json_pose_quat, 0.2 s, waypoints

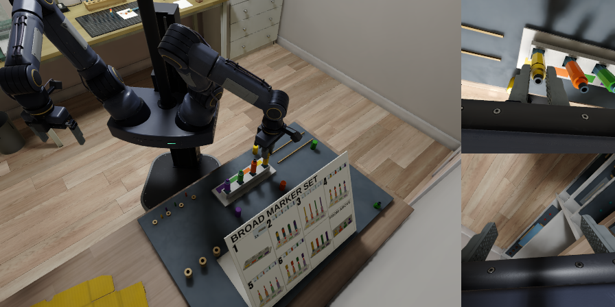R 390 -200 1077, 0 0 -100, 0 100 0, 110. L 295 452 971, 0 0 -100, 79 -61 0, 20. Base. Camera 905 366 1726, -62 -4 -78, -9 100 2
{"right": {"position": [0.390, -0.200, 1.077], "rotation": [0.001, 0.000, -1.000, 0.001], "gripper": 0.110}, "left": {"position": [0.295, 0.452, 0.971], "rotation": [0.000, -0.897, -0.443, -0.003], "gripper": 0.020}, "base": [0.000, 0.000, 0.000]}

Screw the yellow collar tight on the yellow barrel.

{"right": {"rotation": [0.001, 0.000, -1.000, 0.000]}, "left": {"rotation": [0.000, -0.909, -0.417, -0.002], "gripper": 0.017}}
